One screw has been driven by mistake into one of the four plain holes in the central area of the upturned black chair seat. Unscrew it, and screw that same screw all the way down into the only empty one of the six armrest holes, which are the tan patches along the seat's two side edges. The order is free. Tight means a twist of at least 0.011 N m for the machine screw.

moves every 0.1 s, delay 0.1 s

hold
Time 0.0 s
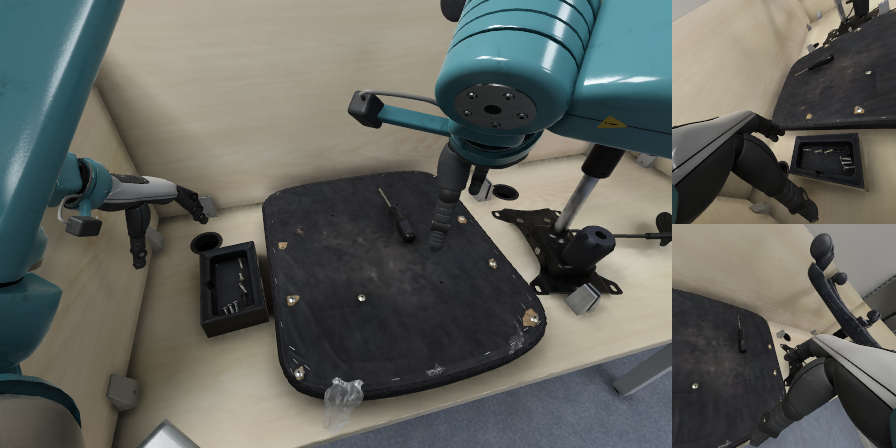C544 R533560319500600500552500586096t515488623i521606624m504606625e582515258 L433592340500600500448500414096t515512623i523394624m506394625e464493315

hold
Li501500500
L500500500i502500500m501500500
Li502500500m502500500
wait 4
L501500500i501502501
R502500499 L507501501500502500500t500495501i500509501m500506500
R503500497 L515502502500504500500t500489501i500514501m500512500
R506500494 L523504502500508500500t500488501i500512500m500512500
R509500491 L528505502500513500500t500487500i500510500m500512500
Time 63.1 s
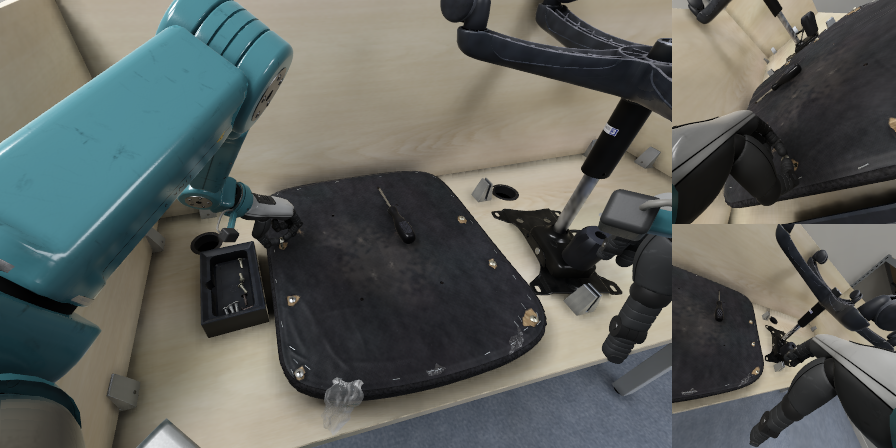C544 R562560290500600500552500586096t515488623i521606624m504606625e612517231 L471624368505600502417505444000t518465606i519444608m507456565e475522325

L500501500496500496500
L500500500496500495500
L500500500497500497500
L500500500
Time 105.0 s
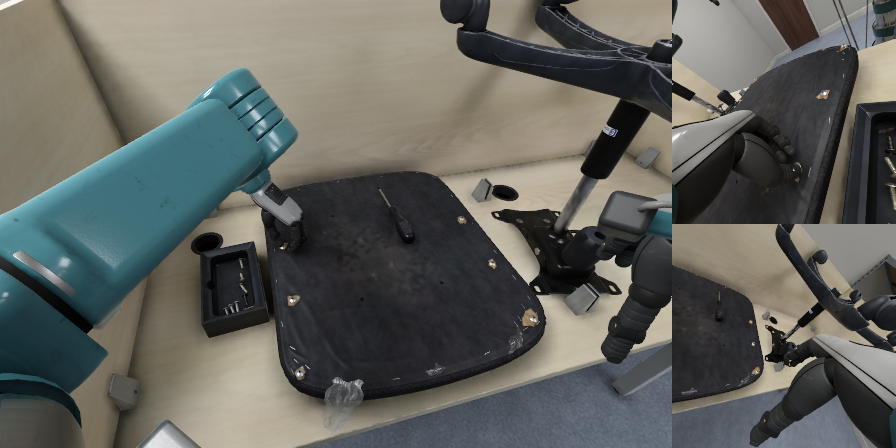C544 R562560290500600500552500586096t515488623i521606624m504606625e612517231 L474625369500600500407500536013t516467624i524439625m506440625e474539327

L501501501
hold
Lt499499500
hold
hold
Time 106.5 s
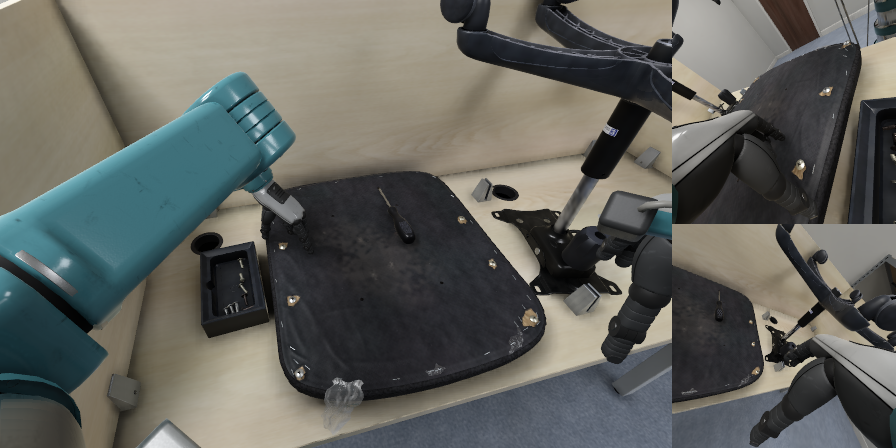C544 R562560290500600500552500586096t515488623i521606624m504606625e612517231 L474625369500600500407500536068t515511623i518399625m506458577e474540327

hold
L498499499t500490502i499510502
L493498497t500485502i500512502
L492498497500490500500t500485499i500511501
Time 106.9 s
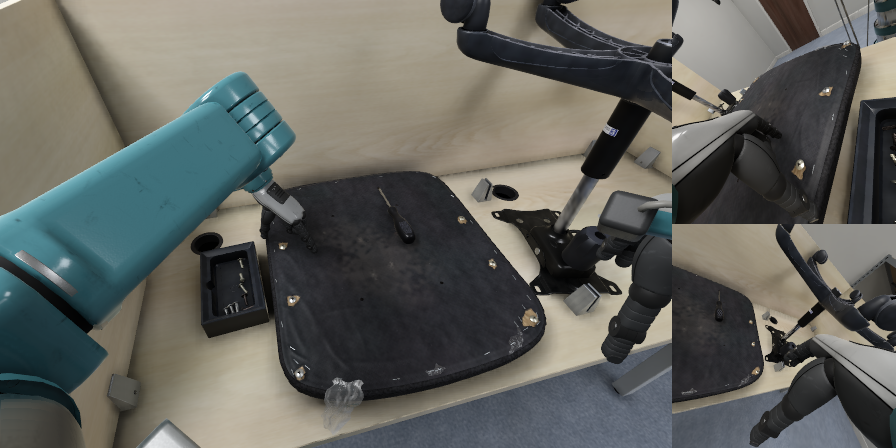C544 R562560290500600500552500586096t515488623i521606624m504606625e612517231 L473625369500600500407500536064t515507624i515400625m506456574e473539327

L495499499500470500500t500489494i500510494
L498500500500455500500t500490488i500511489
L499500500500449500500t501489484i501512483
L498500500500448500500t501490488i501511488
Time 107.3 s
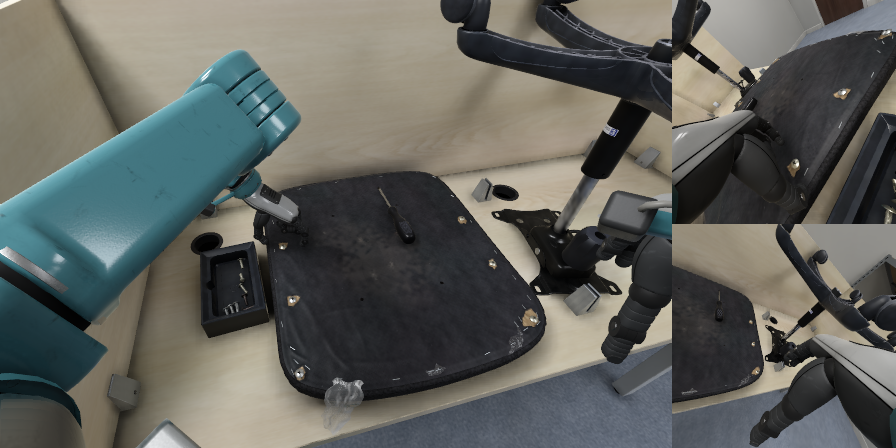C544 R562560290500600500552500586096t515488623i521606624m504606625e612517231 L471625368500600500401500489038t515490616i515417617m506456574e478531325

L498500500500449500500t501488493i501510493
L498500500500449500500t501490497i501510498e511472489
L499500499500449500500t501489499i501511500e505469490
L499500498500449501500i501505500e518481484
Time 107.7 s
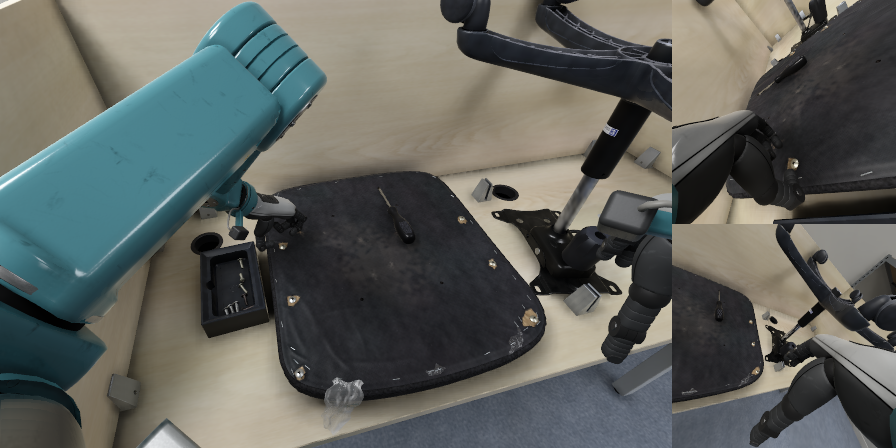C544 R562560290500600500552500586096t515488623i521606624m504606625e612517231 L471624368501600500436501423018t517476606i517430608m506456574e482519320

L499499498499449501500i501505500e538497474
L500500499500458500500t500502500
L500500500501478500500t499505499i500505498m500500498
Lt500501500i500501500m500500499
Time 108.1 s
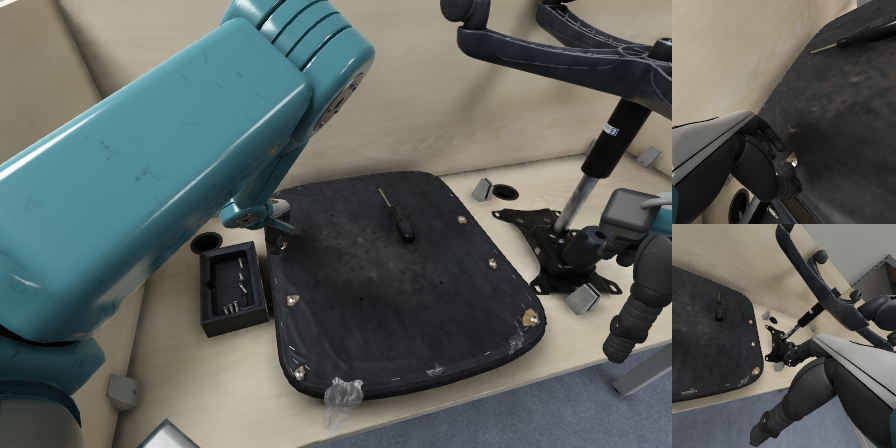C544 R562560290500600500552500586096t515488623i521606624m504606625e612517231 L470624368501600500496500400011t517472606i518436608m506456574e493519312

L500500501500500501500t501500500m500500501
L501500501500500501500t500498500i500501500m500500501
Lt501497500i500499500
L500501501t500498500i500501500
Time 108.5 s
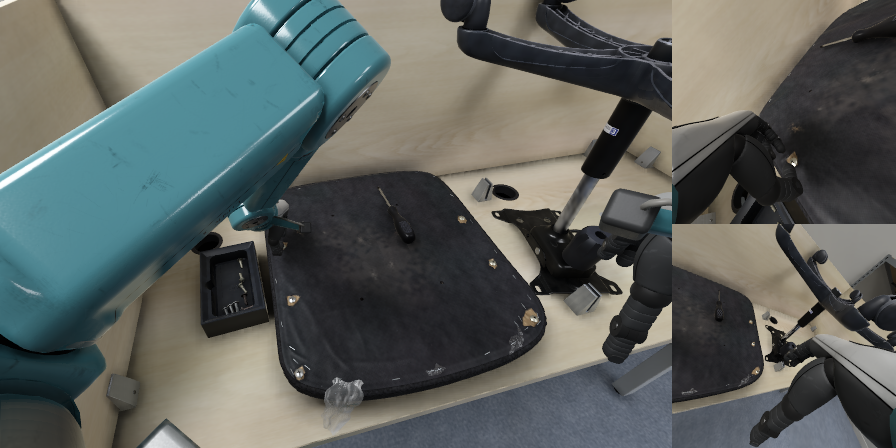C544 R562560290500600500552500586096t515488623i521606624m504606625e612517231 L470624368500600500498500400010t517472606i518437608m506457574e494519312

L500503501i500499500
L500505500t500499500
L500506500t500499500
L500506500
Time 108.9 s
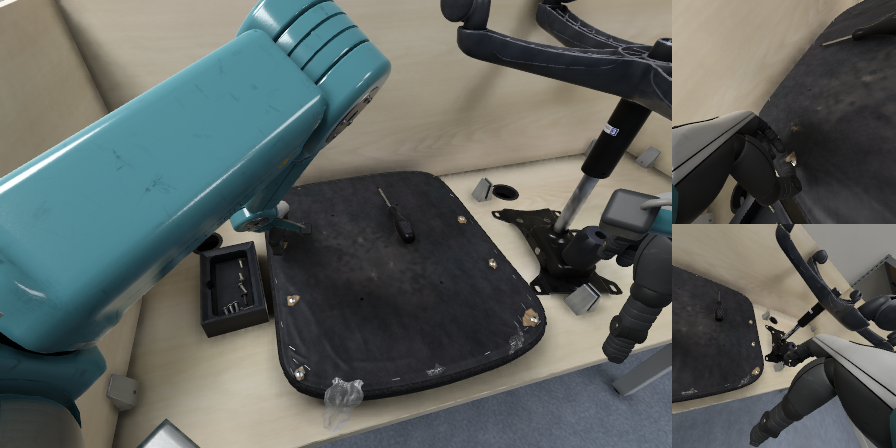C544 R562560290500600500552500586096t515488623i521606624m504606625e612517231 L470626368500600500498500400009t518470606i518437608m506457574e495521312

L500506500
L500505500
L500504500
L500503500
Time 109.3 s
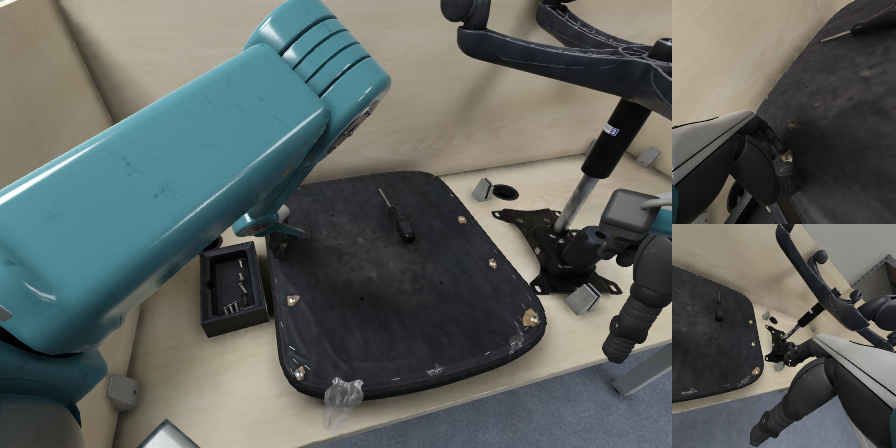C544 R562560290500600500552500586096t515488623i521606624m504606625e612517231 L470628368500600500498500400008t518470606i518436608m506457574e495523313

hold
hold
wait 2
L500501500
L500502500
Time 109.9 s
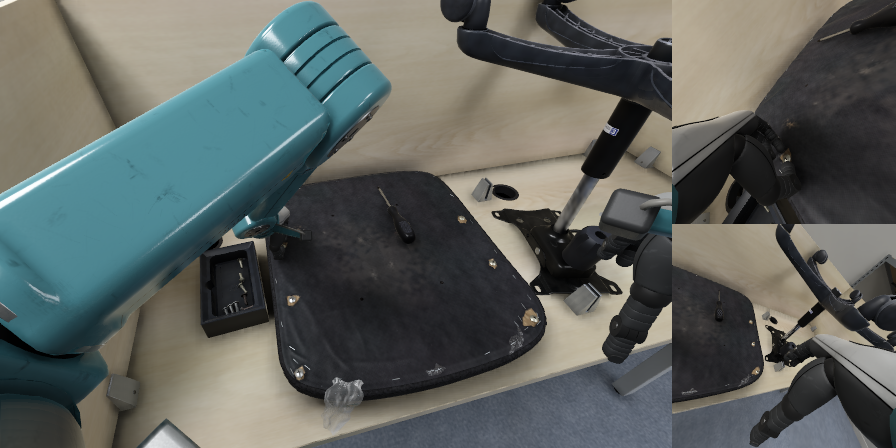C544 R562560290500600500552500586096t515488623i521606624m504606625e612517231 L470629368500600500498500400008t518470606i518436608m506457574e495523313

L500502500
L500502500
L500502500
L500502500
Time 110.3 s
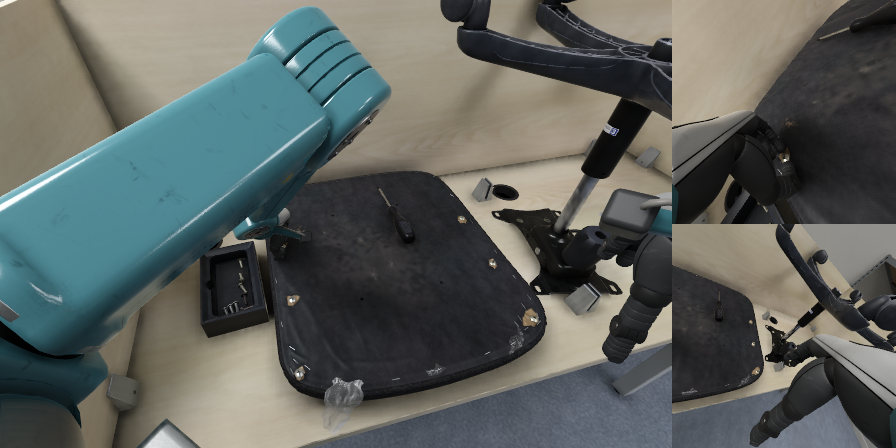C544 R562560290500600500552500586096t515488623i521606624m504606625e612517231 L470630368500600500498500400008t518470606i518436608m506457574e495524313

L500502500
L500503500
L500500500
Li499500501
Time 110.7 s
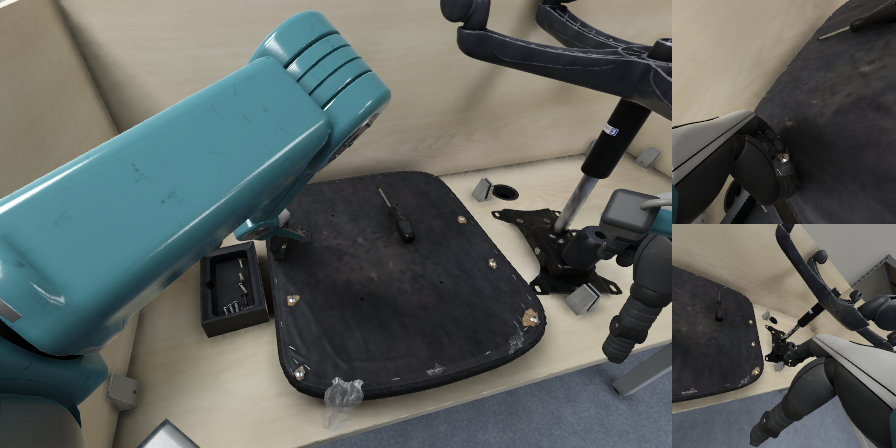C544 R562560290500600500552500586096t515488623i521606624m504606625e612517231 L470630368500600500498500400008t518470606i518437607m506457574e495524313

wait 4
Lt500499500
L499501499500500499500t500498499i500502499
Lt501496499i501504499m500500497
Lt500496499
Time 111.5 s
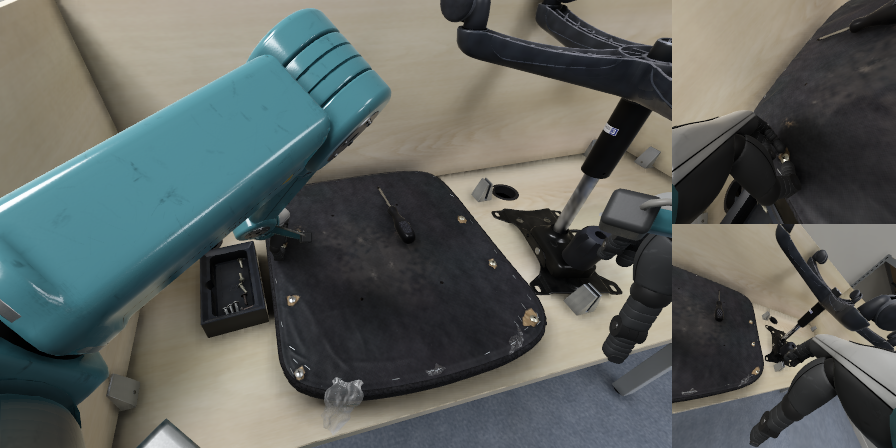C544 R562560290500600500552500586096t515488623i521606624m504606625e612517231 L470630368501600500498500400006t518469606i518438607m506457574e495524313

L500501500t500501501i500499501m500500501
Lt500500501i500501501
Lt500498501i500503501
Lt500496500i500504501
L500502500t500496500i500500501
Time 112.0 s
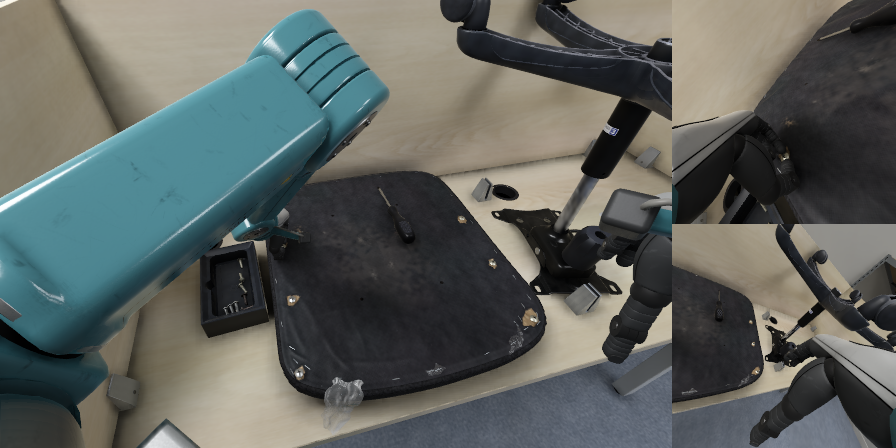C544 R562560290500600500552500586096t515488623i521606624m504606625e612517231 L470630368501600500498500400002t518466606i518441607m506457574e495524313

Lt500500499i500500499
Lt500498498i500502498m500500499
L500502500500504501500i500503498m500500497
L500501501500524501500i500503500e481497514
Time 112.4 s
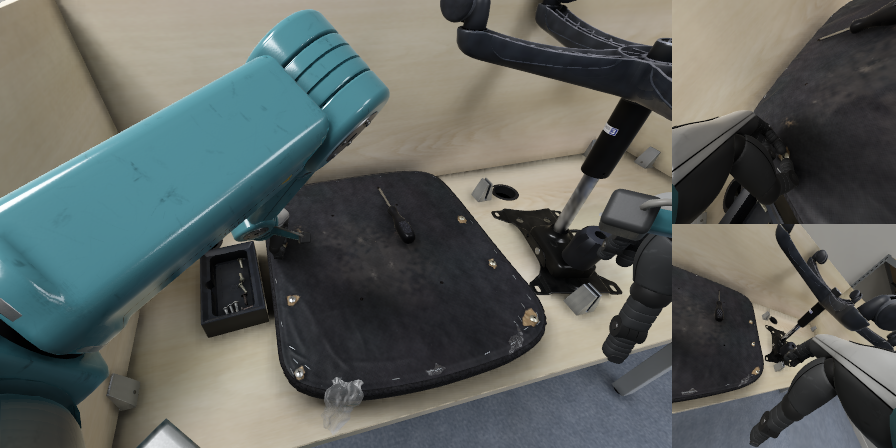C544 R562560290500600500552500586096t515488623i521606624m504606625e612517231 L470630368501600500497500400001t518465606i518441606m506457574e495525313

L501501502500546500500m500500497e465499525
L501501502500557499500m500500497
L502502501500560500500m500500497
L502502500500560500500
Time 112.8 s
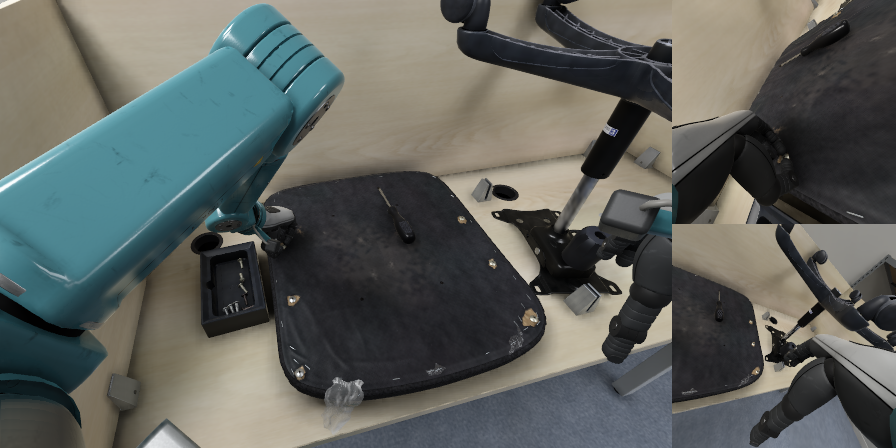C544 R562560290500600500552500586096t515488623i521606624m504606625e613517231 L471630368500600500437500422001t518466606i518443607m506456569e482527323

L502502500500560500500
L502502500500560500500
L503502499500560500500
L503502499500560500500
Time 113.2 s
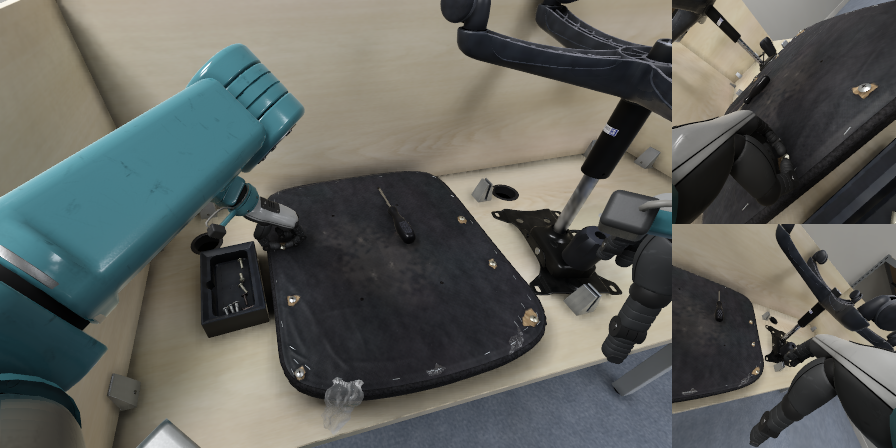C544 R562560290500600500552500586096t515488623i521606624m504606625e613517231 L471630368500600501400500499001t518466606i518443607m506457568e474538327

L502502499500560500500
L502502498500560500500
L502502498500556500500
L502502498500535500500
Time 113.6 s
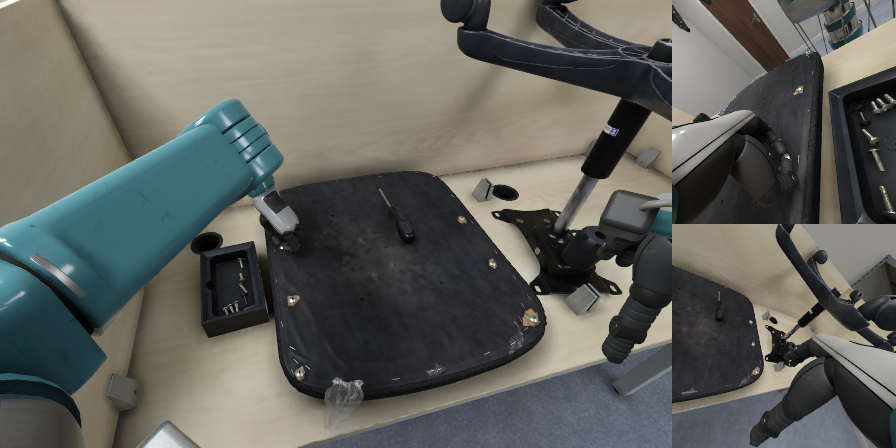C544 R562560290500600500552500586096t515488623i521606624m504606625e612517231 L471630368501600501434500575001t518466606i518443607m506457568e467552328

L501502499500513500500
L501502499500503500500
hold
L500500500
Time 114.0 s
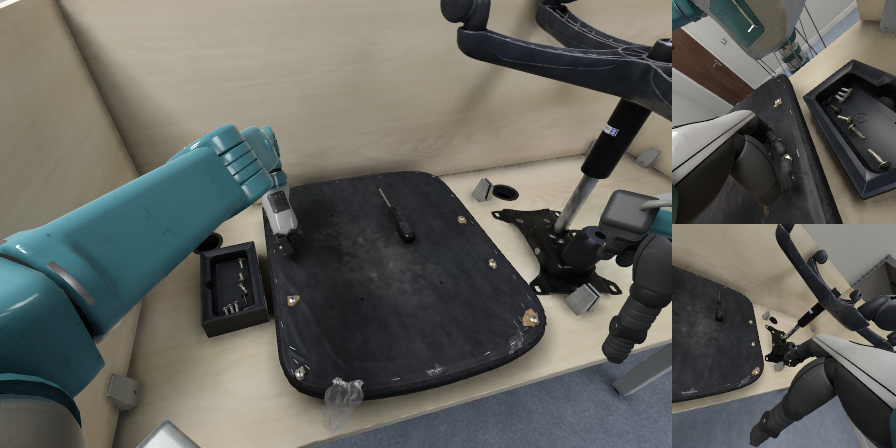C544 R562560290500600500552500586096t515488623i521606624m504606625e612517231 L471630368501600501452500588001t518466606i518443607m506457568e466554328

hold
Lt500496499i500503499m500499499
hold
L500500500
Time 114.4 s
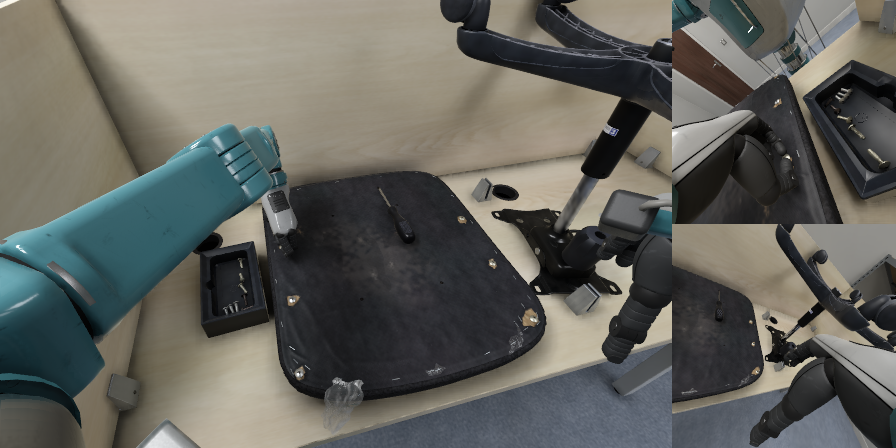C544 R562560290500600500552500586096t515488623i521606624m504606625e612517231 L471630368501600501452500588000t518465605i519443607m506456568e465554328

hold
hold
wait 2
L501502500500498500500t500499500i500501499
L502502499500496500500t500501500i500499500
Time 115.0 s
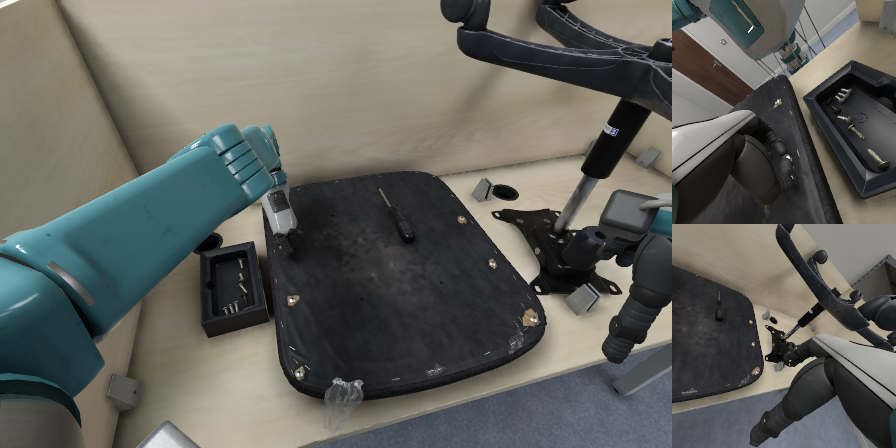C544 R562560290500600500552500586096t515488623i521606624m504606625e612517231 L471630368501600501451500587000t517465606i518443607m506456567e466553328

L502502499500494500500
L502501500499490500500t500502500i500498500
L501501501500472500500t500503500i500497500
L500501501500454500500
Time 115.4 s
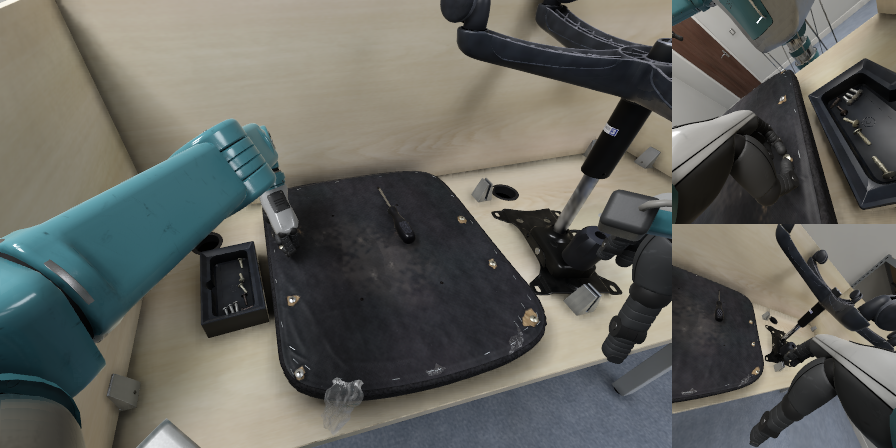C544 R562560290500600500552500586096t515488623i521606624m504606625e612517231 L472630368500600500433500575003t517467605i519441607m506456567e468550328

L500500501500445500500t500502501
L499500501500443500500
L498501501500443500500i499499500
L498501500500443499500t500499500i499498500m500500501
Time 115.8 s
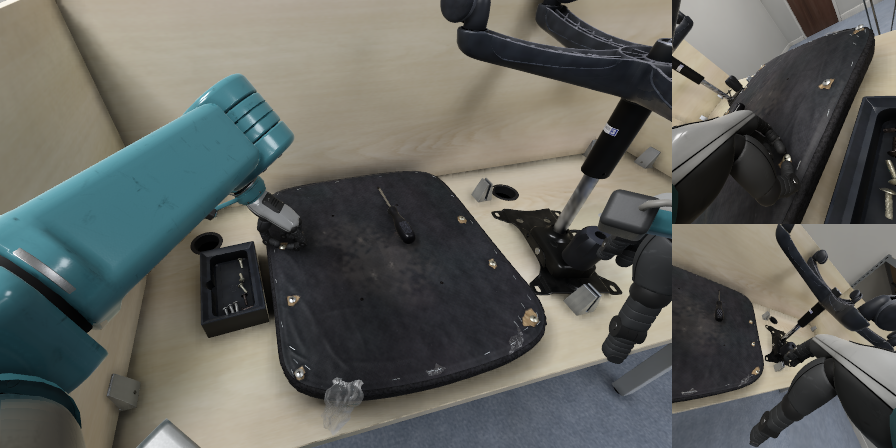C544 R562560290500600500552500586096t515488623i521606624m504606625e612517231 L471630369500600501400500501006t517469606i518440607m506456567e475537327

L498501499499443499500
L498501499499444500500
L498501499500444500500e520478487
L498501499500443500500
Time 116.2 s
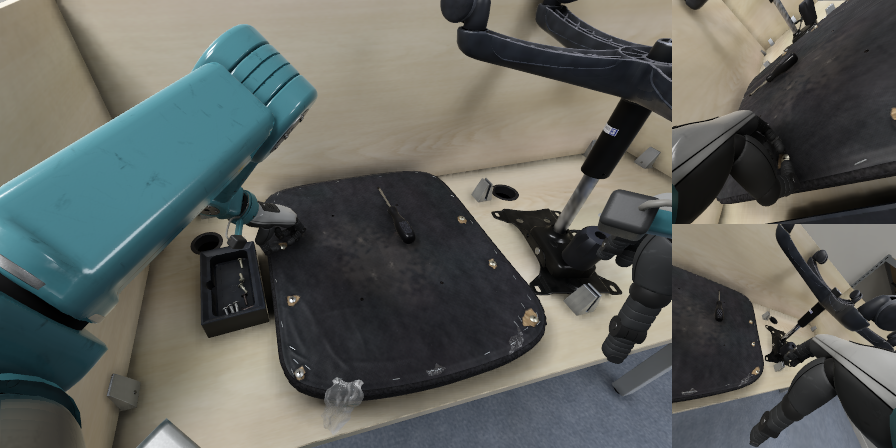C544 R562560290500600500552500586096t515488623i521606624m504606625e612517231 L471630368501600501433501426006t517468606i518438607m506456568e482527322

L498501499499443501500
L499501499499447501500t500498501i500501501m500501506e539500473
L499501499500467500500t500496501i500504501
L500502500501488500500
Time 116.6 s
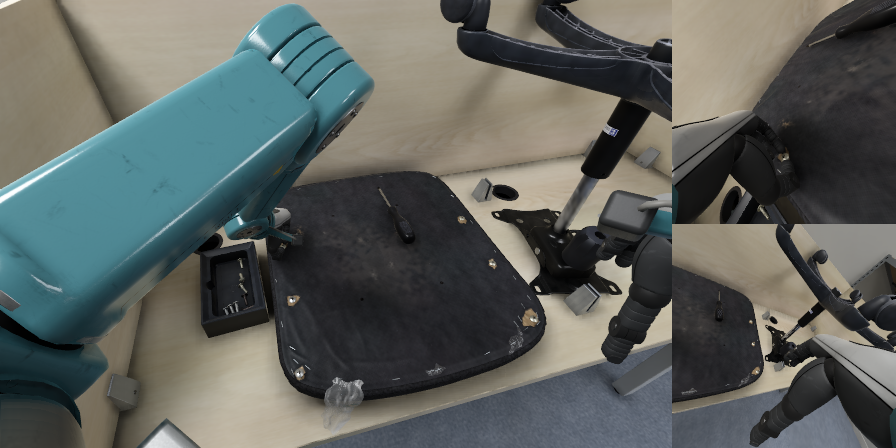C544 R562560290500600500552500586096t515488623i521606624m504606625e612517231 L470630368501600500497500400003t517466606i518439607m506457573e494524314

L499502501t500497500i500504501
L500502500500501501500t500502500i500501500
Lt500500499i500502499m500500499
L500503501500505501500t501499498i501503498m500500497
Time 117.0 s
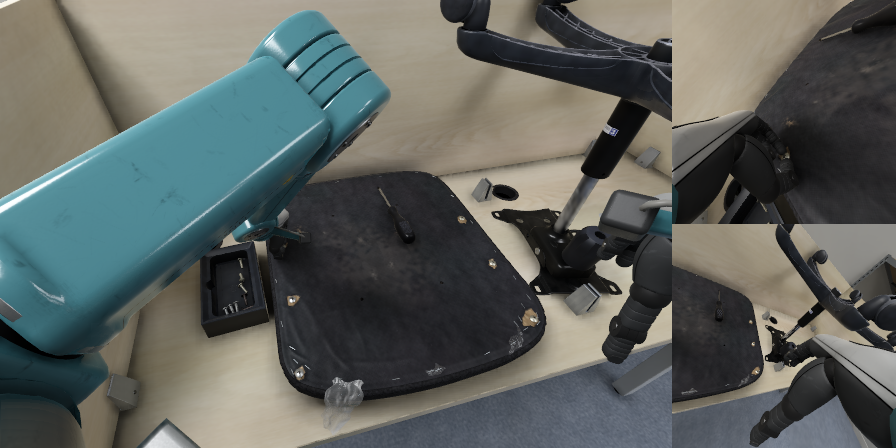C544 R562560290500600500552500586096t515488623i521606624m504606625e612517231 L470630368501600500499500400001t517465606i518441608m506457574e495525313

L501502502500525501500t501497498e479499516
L502502502500548500500m500500497
L502502502500559500500m500500497e462507526
L502501501500561500500m500500497
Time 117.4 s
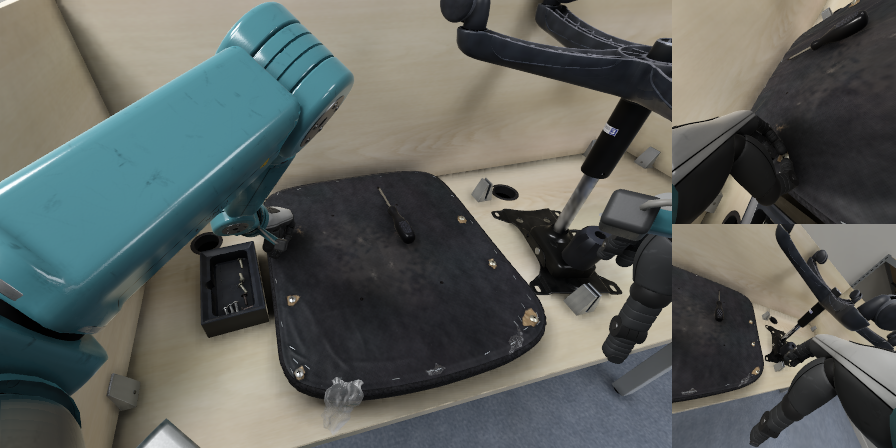C544 R562560290500600500552500586096t515488623i521606624m504606625e613517231 L470630368500600500446500416001t518465605i519442607m507457570e485525321

L502501501500561500500i500502500
L502502500500561500500
L502502500500560500500t500497499m500499499
L502502500500560500500
